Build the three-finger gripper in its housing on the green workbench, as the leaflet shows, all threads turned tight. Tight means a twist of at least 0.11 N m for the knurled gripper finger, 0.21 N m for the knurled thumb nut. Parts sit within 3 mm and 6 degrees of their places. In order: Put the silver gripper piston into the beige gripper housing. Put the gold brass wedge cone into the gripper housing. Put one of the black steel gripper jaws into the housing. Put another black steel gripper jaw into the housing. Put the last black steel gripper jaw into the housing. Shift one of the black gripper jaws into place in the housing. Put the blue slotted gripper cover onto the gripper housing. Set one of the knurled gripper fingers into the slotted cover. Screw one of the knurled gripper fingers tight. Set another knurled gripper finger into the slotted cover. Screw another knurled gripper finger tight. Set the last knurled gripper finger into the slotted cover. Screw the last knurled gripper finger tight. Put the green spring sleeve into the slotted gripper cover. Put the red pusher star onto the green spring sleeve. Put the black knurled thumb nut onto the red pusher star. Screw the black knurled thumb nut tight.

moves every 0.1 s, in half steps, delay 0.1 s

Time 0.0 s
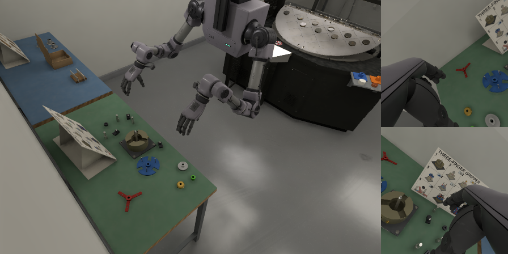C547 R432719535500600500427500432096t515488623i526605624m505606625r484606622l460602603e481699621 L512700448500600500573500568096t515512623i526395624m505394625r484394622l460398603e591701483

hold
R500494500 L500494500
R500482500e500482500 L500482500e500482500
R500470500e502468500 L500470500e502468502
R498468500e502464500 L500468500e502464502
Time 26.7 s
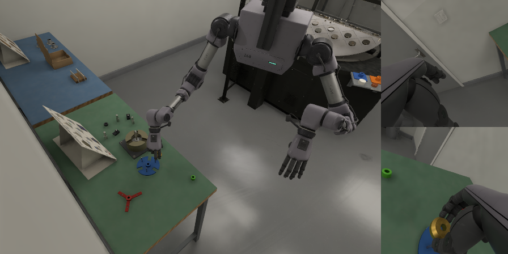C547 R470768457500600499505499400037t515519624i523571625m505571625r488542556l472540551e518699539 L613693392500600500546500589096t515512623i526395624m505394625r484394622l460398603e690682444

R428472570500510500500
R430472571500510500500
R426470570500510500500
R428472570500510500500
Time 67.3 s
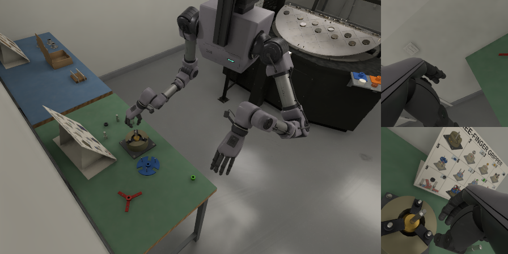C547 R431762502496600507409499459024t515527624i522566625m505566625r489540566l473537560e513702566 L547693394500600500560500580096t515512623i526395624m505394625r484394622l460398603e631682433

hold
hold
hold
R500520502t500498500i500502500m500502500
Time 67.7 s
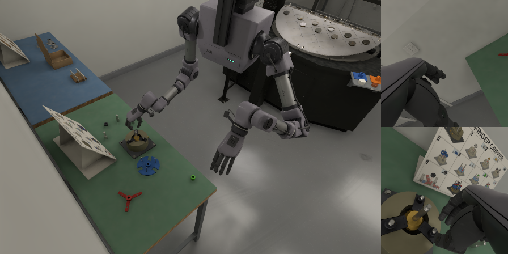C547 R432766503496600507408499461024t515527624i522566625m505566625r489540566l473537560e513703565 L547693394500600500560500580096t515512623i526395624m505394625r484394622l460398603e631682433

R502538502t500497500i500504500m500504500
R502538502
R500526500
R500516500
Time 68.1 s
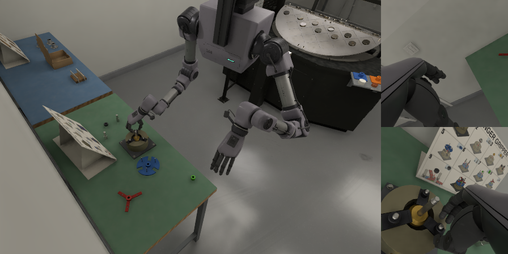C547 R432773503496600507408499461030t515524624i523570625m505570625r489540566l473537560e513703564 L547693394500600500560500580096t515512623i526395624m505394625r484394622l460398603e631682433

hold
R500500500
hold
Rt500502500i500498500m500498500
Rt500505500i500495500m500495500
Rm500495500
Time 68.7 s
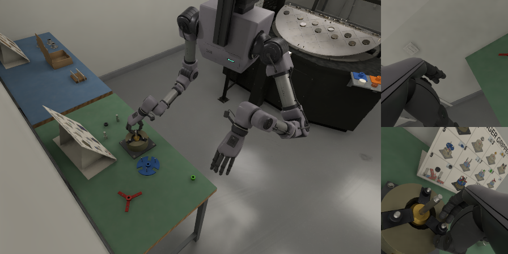C547 R432774503496600507408499461030t515525624i523570625m505570625r489540566l473537560e512703563 L547693394500600500560500580096t515512623i526395624m505394625r484394622l460398603e631682433

Rt500504500i500495500m500495500
Rt500504500i500495500m500495500
Ri500495500m500495500
Rt500503500i500495500m500495500
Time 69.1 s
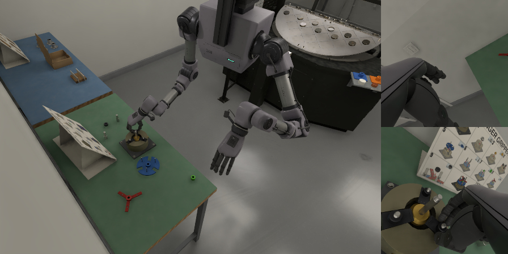C547 R432774503496600507408499461018t515530624i522563625m505563625r489540566l473537560e512703563 L547693394500600500560500580096t515512623i526395624m505394625r484394622l460398603e631682433

Rt500504500i499495500m500495500
Rt501502499i500498499m500498499
Rt501511497i500495498m500495497r500500498l500501498
Rt502519493i499492496m500492495r500500497l500500497
Rt502521492i499490496m500490495r500500497
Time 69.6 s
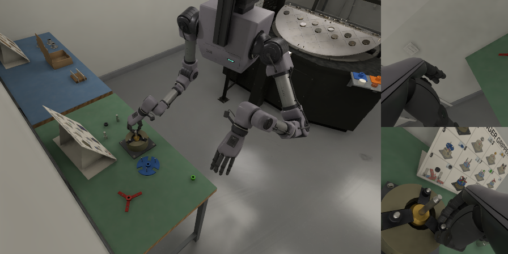C547 R432774503496600507408499461013t515532624i522560625m505560626r489540565l473538559e512703563 L547693394500600500560500580096t515512623i526395624m505394625r484394622l460398603e631682433

Ri499489496r500500497l500500498
Rt502518493r500500497l500500498
Rr500500497l500500498
Rr500500497l500500498
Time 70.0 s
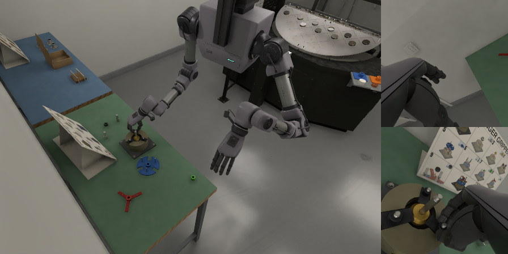C547 R432774503496600507408499461010t515534623i522560625m505558624r489540561l473538556e512703563 L547693394500600500560500580096t515512623i526395624m505394625r484394622l460398603e631682433

hold
Ri499488496r500501498l500501498
hold
R498496502492500497500
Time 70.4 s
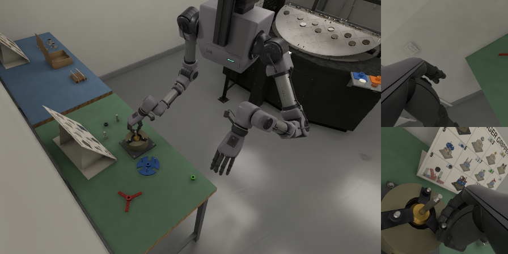C547 R432774503496600507408499461010t515534623i522560625m505558624r488541558l473538553e512703563 L547693394500600500560500580096t515512623i526395624m505394625r484394622l460398603e631682433

R498494504482500496500t503518494m500492497r500501499l500501498
R497496506480500496500
R500498504482500496500
R500500502488500497500t503519493r500501499l500501499
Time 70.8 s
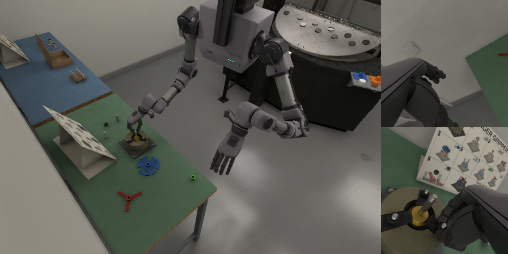C547 R432774503499600496408497461010t515534624i522559625m505558625r488542557l472539551e511702568 L547693394500600500560500580096t515512623i526395624m505394625r484394622l460398603e631682433

R500504500
R500506500
R500506500
hold
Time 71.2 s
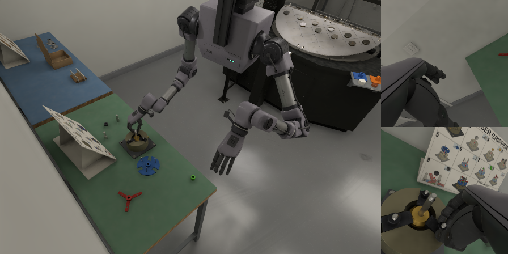C547 R432775503500600492408497461010t515534624i522559625m505558625r488543556l472540550e511702570 L547693394500600500560500580096t515512623i526395624m505394625r484394622l460398603e631682433

hold
Rt502514495i499491497m500494497
Rt501505499i500497499m500498499
Rt500499500i500501500m500501500
hold
Rt500499500i500501500m500501500
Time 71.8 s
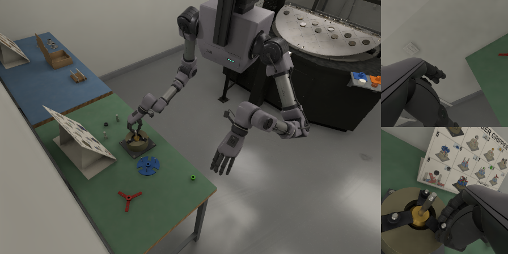C547 R432775503500600492408497461012t515533624i522561625m505559625r488543556l472540550e511702569 L547693394500600500560500580096t515512623i526395624m505394625r484394622l460398603e631682433

Rt500499500
Rt500497500i500503500m500503500
Rt500494500i500504500m500507500r500499503l500499503
Rt500494500i500504500r500498506l500499504
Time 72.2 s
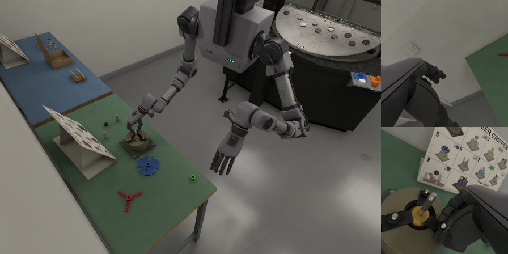C547 R432775503500600492408497461016t515531624i522563625m505561625r488543556l472540550e511702569 L547693394500600500560500580096t515512623i526395624m505394625r484394622l460398603e631682433

Rt500494501r500498506l500499504
R500496500m500501500r500499506l500499505
R500478500l500499504
R500458500t500501500r500500503l500499504
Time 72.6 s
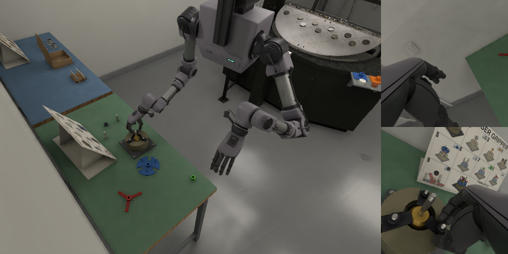C547 R432774503500600492408497461027t515524625i522566626m505567625r489540564l473538557e511702570 L547693394500600500560500580096t515512623i526395624m505394625r484394622l460398603e631682433

R500446500t500503500
R502438496500498500500
R507434489500492500500
R516436480502484500500
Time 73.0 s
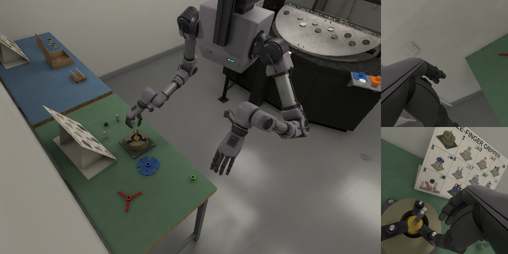C547 R432762503500600492408496460025t515526625i522566626m505567625r489540566l473538559e511701573 L547693394500600500560500580096t515512623i526395624m505394625r484394622l460398603e631682433

R530460463504470500500
R547486445504458502500
R554518436504450502500
R554542434504450502500
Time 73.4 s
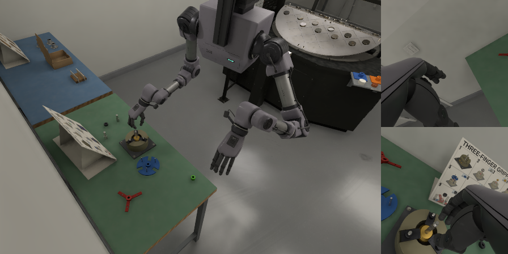C547 R440755494500600495421497439025t515527625i522566626m505567625r489540566l473538559e515702570 L547693394500600500560500580096t515512623i526395624m505394625r484394622l460398603e631682433

R547558439504454502500
R542562450502462502500
R527558471502474502500
R511548489500488500500
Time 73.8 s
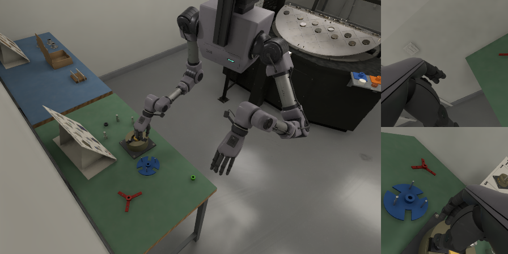C547 R450767482499600498444497417025t515527625i522566626m505567625r489540566l473538559e520703559 L547693394500600500560500580096t515512623i526395624m505394625r484394622l460398603e631682433

R502530496
hold
hold
hold
B501501500
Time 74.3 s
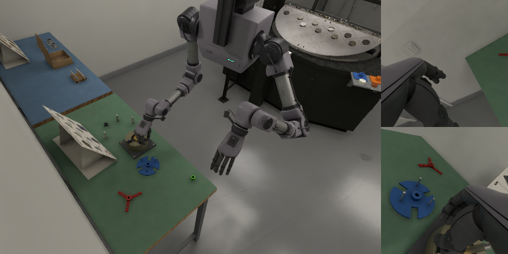C547 R450772481499600497447497415025t515527625i522566626m505567625r489540566l473538559e519704557 L547693394500600500560500580096t515512623i526395624m505394625r484394622l460398603e631682433

B504506496
B512517490
B520528482
B528539476
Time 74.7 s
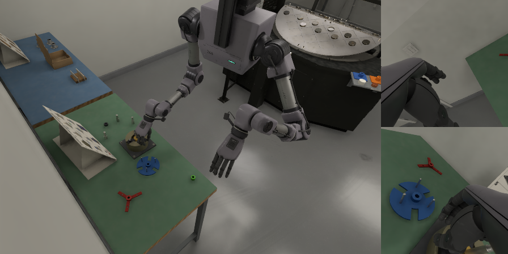C547 R451772478499600498445497416025t515527625i522566626m505567625r489540566l473538559e520704554 L546693389500600500562500579096t515512623i526395624m505394625r484394622l460398603e631682428

B533545472
B535548471
B535548470
B533544472
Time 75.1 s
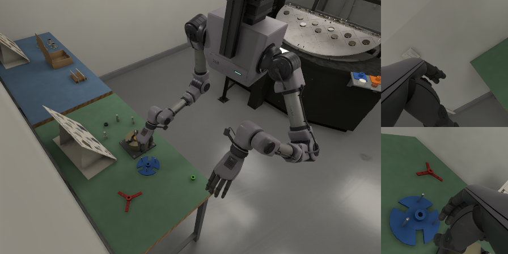C547 R454772464499600497439497421025t515527625i522566626m505567625r489540566l473538559e529704535 L541693367500600500568500573096t515512623i526395624m505394625r484394622l460398603e630682401

B529538476
B522530481
B513518488
B505507495
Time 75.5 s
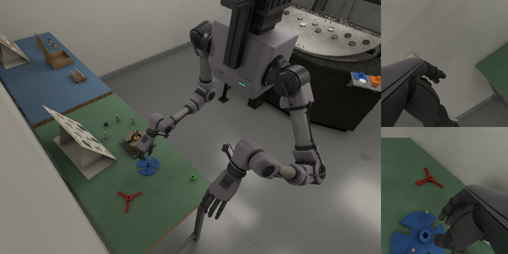C547 R456772452499600497433497426025t515527625i522566626m505567625r489540566l473538559e536704517 L536693350500600500573500568096t515512623i526395624m505394625r484394622l460398603e626682376

hold
hold
hold
hold
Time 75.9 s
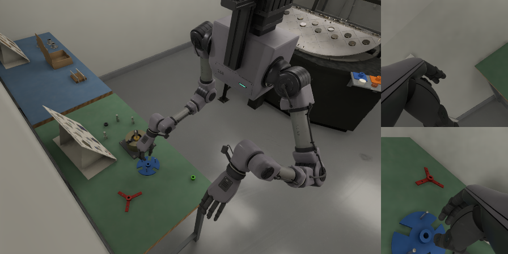C547 R456772452499600498433497426025t515527625i522566626m505567625r489540566l473538559e537704515 L536693350500600500573500568096t515512623i526395624m505394625r484394622l460398603e626682373

hold
R502518498t500498500i500502500m500502500
R502536496t500495500i501506500m500505500
R503546494t500492500i501509500m500508500
R500548496
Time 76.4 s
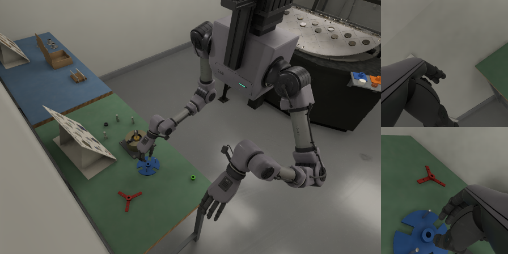C547 R456776452499600498433498426029t515525625i522569626m505569625r489540566l473538559e536704514 L536693350500600500573500568096t515512623i526395624m505394625r484394622l460398603e626682373

R502548498
R500544500
R500538500
R500528502
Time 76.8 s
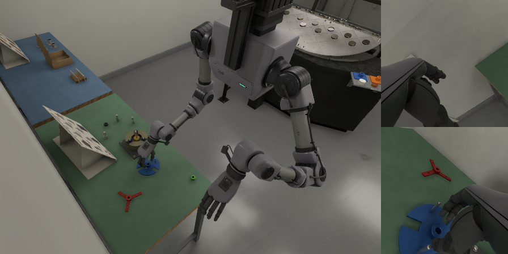C547 R457786451499600498433498426041t515519625i523576626m505575625r489540566l473538559e533704511 L536693350500600500573500568096t515512623i526395624m505394625r484394622l460398603e626682373

R500514500
hold
hold
hold
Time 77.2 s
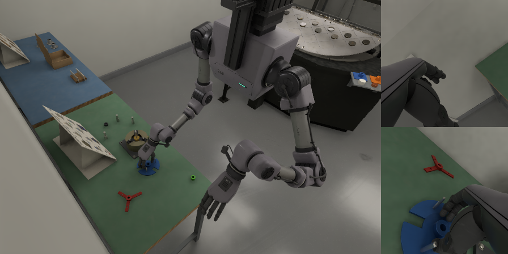C547 R456790451499600498433497426042t515518625i523576626m505575625r489540566l473538559e532704510 L536693350500600500573500568096t515512623i526395624m505394625r484394622l460398603e626682373

Rt500505500i500496500m500497500
R500500500t500507500i499495500m500496500
Ri499494500m500496500
R500500500t500506500i499494500m500496501
Rt500505500i499494500m500496501
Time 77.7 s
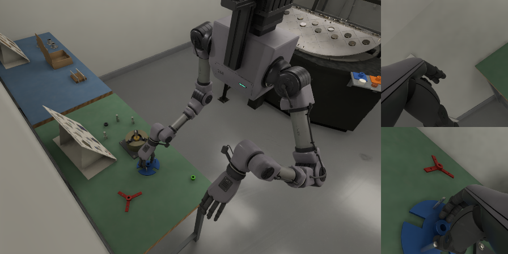C547 R456790451499600498433498426031t515524625i523570626m505571625r489540566l473538559e532704510 L536693350500600500573500568096t515512623i526395624m505394625r484394622l460398603e626682373

Rt500505500i499494500m500495500
Rt500500499i499494500m500494500
Ri500499499m500494499
Rt501509498i500495498m500497498
